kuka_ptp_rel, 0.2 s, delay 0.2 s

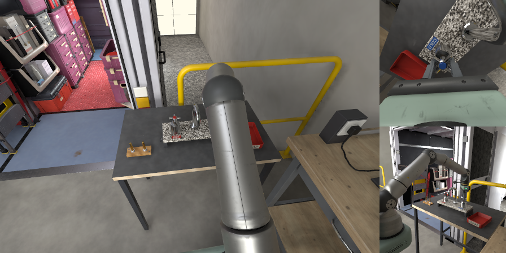R joints -4 49 -22 70 19 64 27, 678 -89 143, 1 0 -100, 72 69 0, 34. Torso joints 541. Base. Head -8 44. Camera 14 138 736, 71 -10 -70, -15 -99 0

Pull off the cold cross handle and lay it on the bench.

PTP_REL {A1 -0.39, A2 -2.46, A3 -0.49, A4 -1.80, A5 -0.91, A6 4.13, A7 0.92}
GRIP(0.0)
